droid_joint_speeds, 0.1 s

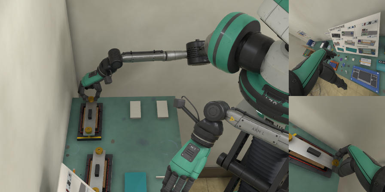R joints -30 34 50 96 37 -59 17, 257 -678 54, 1 0 -100, 66 -75 1, 20, tips 15 31 124, 24 65 125, 7 67 125, -9 40 61, -21 40 55. L joints 103 21 -90 101 64 -86 82, 490 -36 313, 0 0 -100, -100 0 0, 96, tips 15 12 123, 21 -106 124, 4 -106 125, -13 -107 122, -28 -104 102. Torso joints 320. Base. Camera 1017 325 1183, -54 -51 -67, -68 73 1

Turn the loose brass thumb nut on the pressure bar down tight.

[0.86, -0.21, -0.41, -0.01, -1.69, -1.23, 2.12, 0.95, 0.000, 0.000, 0.000, 0.000, 0.000, 0.000, 0.000, 0.000, 0.000, 0.000, -0.001, -0.010, -0.005, -0.002, -0.014, 0.00, 0.00, 0.00, 0.00, 0.00, 0.00, 0.00, 0.00, 0.000, 0.000, 0.000, 0.000, 0.000, 0.000, 0.000, 0.000, 0.000, 0.000, 0.000, 0.000, 0.000, 0.000, 0.000, 0.000, 0.000, 0.000, 0.00]
